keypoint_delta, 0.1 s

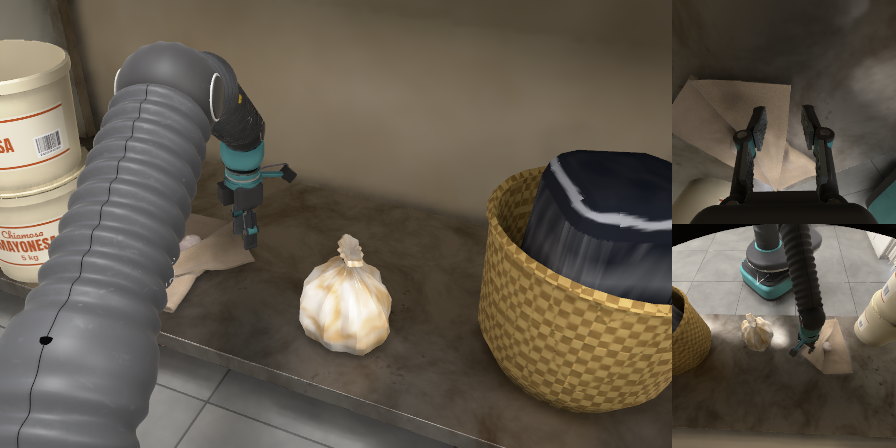R -151 649 893, -3 100 4, 53 5 -85, 40. Camera 870, 3 57 82, 100 -5 0

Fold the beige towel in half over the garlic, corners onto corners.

R500508499501499501501500501
